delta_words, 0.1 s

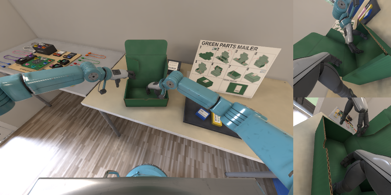R 42 502 409, 0 100 0, -72 0 70, 65, tips 15 7 125, 21 86 125, 4 87 125. L -129 419 457, 8 91 41, -88 26 -40, 96, tips 15 13 123, 21 -106 124, 6 -105 125. Base. Head 0 52. Camera 1319, 0 79 62, 100 0 0

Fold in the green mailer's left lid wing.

R right 3 down 13 near 2 tipaway 0 open 1t501500500i500502500m500501500 L down 1 away 2 tipaway 0t500500500i501500500m499495499
